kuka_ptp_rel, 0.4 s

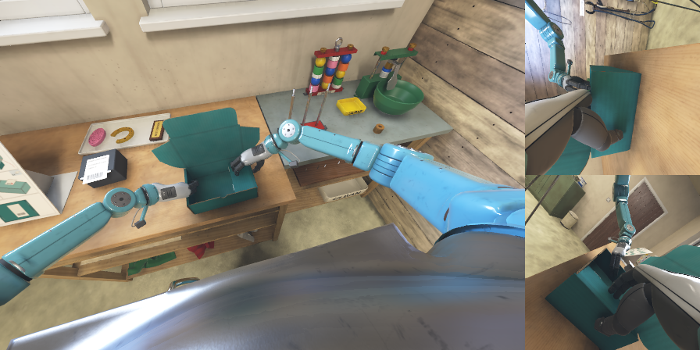R joints 49 31 -65 78 102 -48 -74, 470 -58 70, 13 28 -95, -3 96 28, 50, tips 15 14 125, 21 80 126, 5 79 126. L joints 38 47 -67 89 106 -22 -113, 484 157 35, 65 -19 -73, 17 98 -10, 3, tips 15 -38 123, 23 -57 125, 5 -56 125. Torso joints 416. Base. Head -15 57. Camera 102 -19 609, 52 -14 -84, -27 -96 0

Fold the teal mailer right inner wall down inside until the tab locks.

R: PTP_REL {A1 4.79, A2 -1.69, A3 -9.40, A4 4.53, A5 -25.23, A6 5.50, A7 20.69}
R: GRIP(49.7)
R: SET_index({index_x 0.0, index_y -1.3, index_z 0.0})
L: PTP_REL {A1 0.03, A2 -0.01, A3 -0.03, A4 0.00, A5 -0.04, A6 0.01, A7 0.05}
L: GRIP(0.0)
